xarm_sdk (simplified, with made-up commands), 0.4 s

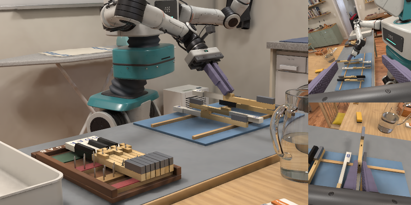R 485 -266 120, 67 -28 -68, -38 -92 0, 12. L 382 221 466, -12 -92 -38, -97 18 -13, 128. Base. Camera 970 -1731 423, -45 87 -22, 89 45 -3
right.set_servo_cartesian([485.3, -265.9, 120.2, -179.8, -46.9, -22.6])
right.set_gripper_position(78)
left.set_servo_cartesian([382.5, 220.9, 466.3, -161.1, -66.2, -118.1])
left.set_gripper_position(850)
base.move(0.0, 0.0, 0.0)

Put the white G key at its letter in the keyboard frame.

right.set_servo_cartesian([469.3, -370.9, 120.2, -180.0, -46.9, -22.7])
right.set_gripper_position(0)
left.set_servo_cartesian([382.2, 220.9, 466.1, -161.1, -66.2, -118.1])
base.move(-0.2, 0.0, 0.0)
